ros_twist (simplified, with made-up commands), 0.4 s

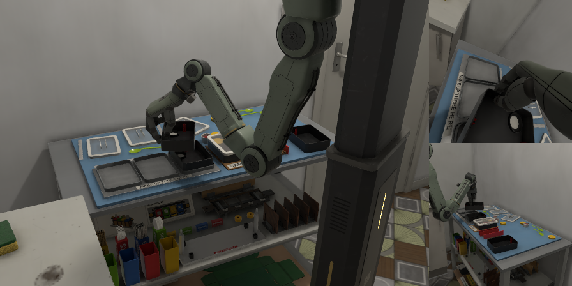R 548 60 956, 1 -1 -100, 81 59 0, 0, tips 19 46 148, 31 62 150, 8 64 149, -14 51 67. Base. Camera -414 986 1599, 55 -70 -45, -78 -62 1

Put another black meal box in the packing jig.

twist: {linear: {x: 0.010, y: 0.131, z: -0.013}, angular: {x: 0.00, y: 0.01, z: 0.72}}
gripper: {position: 0.000}
thumb: {thumb_x: 0.000, thumb_y: 0.000, thumb_z: 0.000}
index: {index_x: 0.000, index_y: 0.000, index_z: 0.000}
middle: {middle_x: 0.000, middle_y: 0.000, middle_z: 0.000}
ring: {ring_x: 0.000, ring_y: 0.000, ring_z: 0.000}
cmd_vel: {linear: {x: 0.000, y: 0.000}, angular: {z: 0.000}}
